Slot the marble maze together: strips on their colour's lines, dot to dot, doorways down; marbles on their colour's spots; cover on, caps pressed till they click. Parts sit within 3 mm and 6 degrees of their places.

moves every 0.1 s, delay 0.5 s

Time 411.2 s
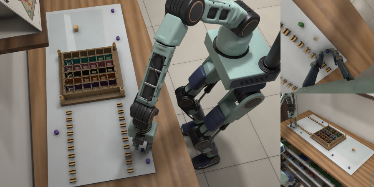C557 R504797384501600500595500470034e534662435

hold
R500501500500500500494
hold
R500500500
hold
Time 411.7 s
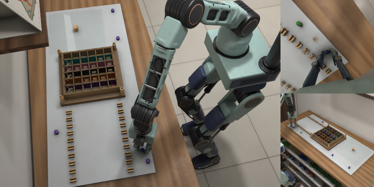C557 R504798384500600500595501470024e534662434

hold
R500498500
R500485500
R500469501
R496456506500501500500
R490453514499504500500
R478467529499508499500
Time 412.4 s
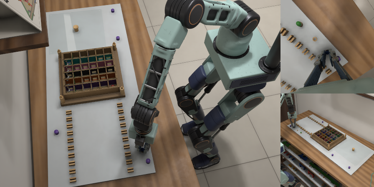C557 R504799384500600500595500470014e534662434

R468486542499511499500
R462498547498513500500
R462499549498513501500e489498530
R463500550499513501500e489500528
R462501550499513501500e490502525
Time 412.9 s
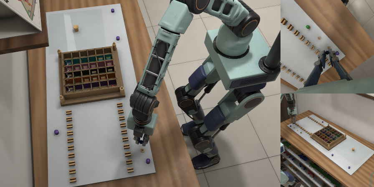C557 R502781386499600499594501467014e539652442

R463501548499513502500e491503524
R463499548499513502500
R463499548499513502500
R462500548499514502500
R462500550499514502500
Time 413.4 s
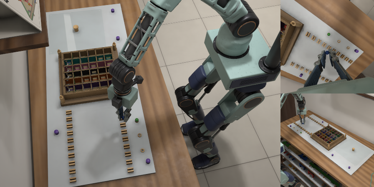C557 R483778412498600496584500446014e534649458

R464500548499513502500
R463500549499513502500
R462500549499513502500
R463500547499513502500
R463499549500513502500
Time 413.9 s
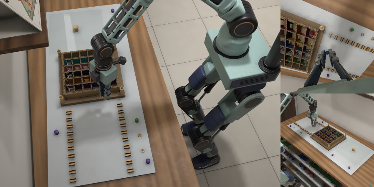C557 R462778438494600495568500427014e529652471

R463500549500513503500
R463500548499513503500
R463500548499513503500
R464500545500513503500
R470503538500511502500
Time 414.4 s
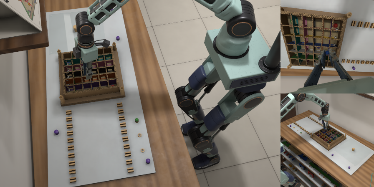C557 R442778465491599495548500412014e522660482

R477508530500508502500
R486512517
R494514506501502501500
R498510501
R499505500
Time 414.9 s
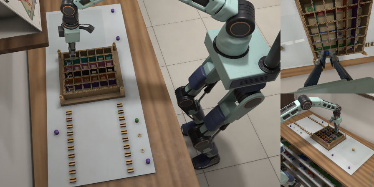C557 R423778491486599496525500403014e514676491

hold
hold
hold
R501502500499500500500
R501504500
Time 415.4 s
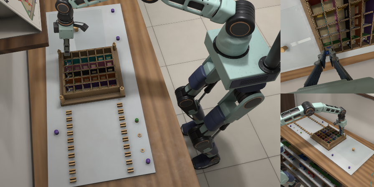C557 R416783500484599498517501401014e510688493

R501504501
R501502500500499500513
hold
hold
hold
hold
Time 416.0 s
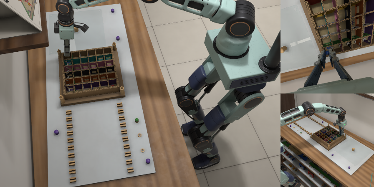C557 R416784500484599497517500401014e511688494

hold
R500500501
R499500503500501500500
R499500505
R499500505
R499501504
R499503503
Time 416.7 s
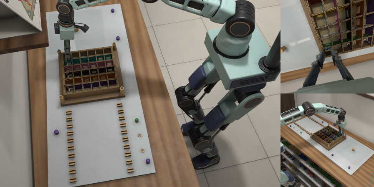C557 R416785500484599497518500402028e511688494

R499504503
R499504503
R499504503
R500505504
R500505504
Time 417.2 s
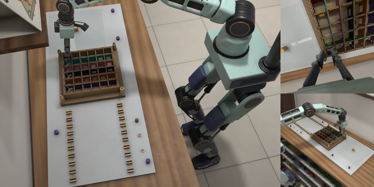C557 R416785502484599497517500401028e510689495

R499505503
R499504503
R499504503
R500504503
R500505501
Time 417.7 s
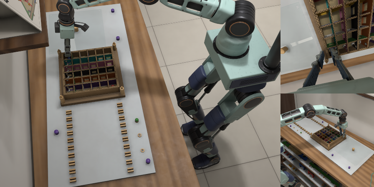C557 R416788504484599497517500401028e510691495

R500504500
R500504500
R500504500
R500504500
R500500500
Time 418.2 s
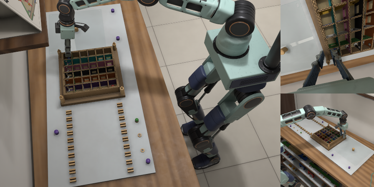C557 R415790505484599497517500401028e510694496

hold
hold
hold
hold
hold
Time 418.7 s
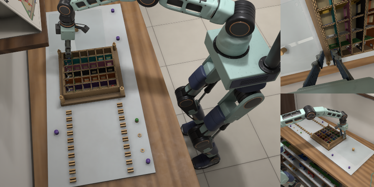C557 R415791505484599497517500401028e509695496

R500500497
R499501495
R499501494
R499501494
R499501494
R500501495
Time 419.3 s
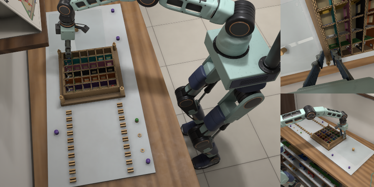C557 R415791505484599497517500401028e509695496

hold
R500499500
R499494500
R500488500
R500484500
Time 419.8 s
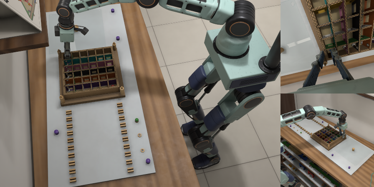C557 R415791502484599497517500401028e509695495

R500483499
R502488493
R505495488
R504499490
R502500495
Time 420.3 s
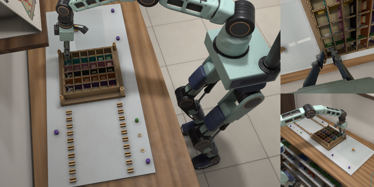C557 R415788501484599497517500401028e509693494

hold
hold
hold
R504489496500500500507
R511479490500499499500
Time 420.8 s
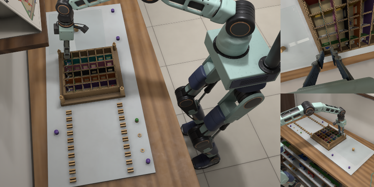C557 R416784498484599497517500401028e511687493

R524481477500497499500
R536494466500496498500
R541499461501496497500
R542499460501496497500
R542500460500495497500
R543501460500495497500
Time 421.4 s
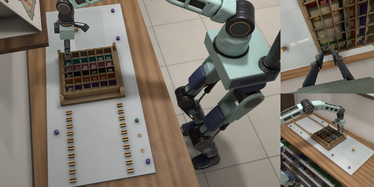C557 R418779495485599497517500402035e512681492

R542501461501495497500
R542500460501496496500
R542500460500496496500
R542500460500495497500
R542500460501495497500
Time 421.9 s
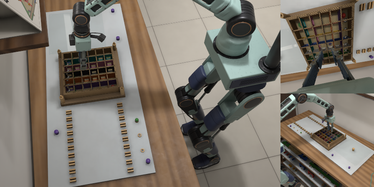C557 R440777475488599497525500403035e522660483

R543500459501495497500
R542501460501496497500
R542500460500496497500
R542500460500495497500
R541501462501495497500
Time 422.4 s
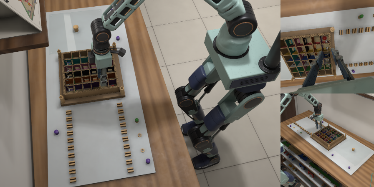C557 R463777453493600497534500406035e532649472

R535506467501496497500
R527513473500497498500
R516523484
R507528493500499499500
R501524499
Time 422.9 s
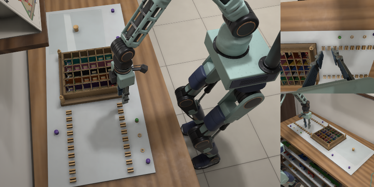C557 R486777431497600499542500409035e541643461

R500517500
R500510500
R500505500
hold
hold
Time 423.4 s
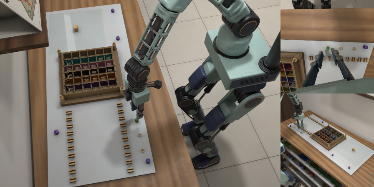C557 R498786419500600500546500411035e540646452

hold
R499507499
R499515498
R499517499
R499513500500500501477
R500508500
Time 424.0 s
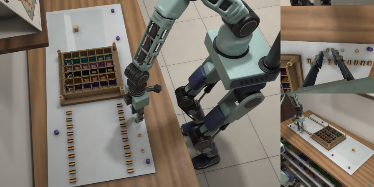C557 R498792419500600500546500411035e538649450

hold
hold
hold
hold
R500500500500500500495
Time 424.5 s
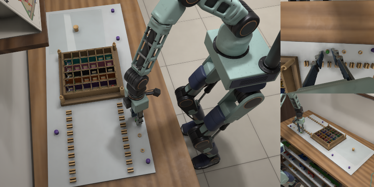C557 R498798418500600500546500411034e535653448

hold
hold
hold
R500498500
R500486500
R500472501
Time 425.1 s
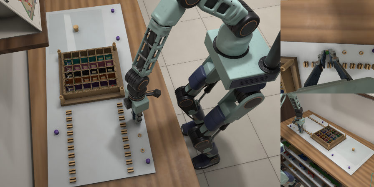C557 R498799418499600500546500411015e534653447

R499458504500501499500
R496453511
R490466528500503499500
R483483544500504500500
R479495551500505499500
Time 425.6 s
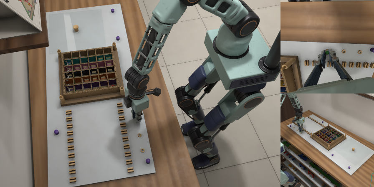C557 R498794418499600500546500411014e536652448

R478499553501506500500
R478500554501506500500e492502527
R478500554501505500500
R478500554500505500500
R479500552500505501500
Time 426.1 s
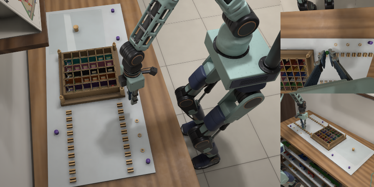C557 R493778433500600499542500409014e543641460

R479500553501505501500
R479500553501505500500
R479500553501506500500
R478500553500506500500
R479500552500505501500
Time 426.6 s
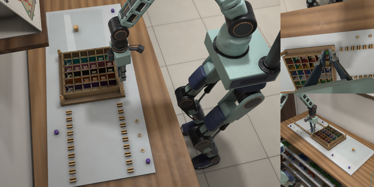C557 R481777462500600499532499405014e539642475

R480500550501504501500
R484504541501504500500
R487508531501503500500
R493512517
R497513506500501501500
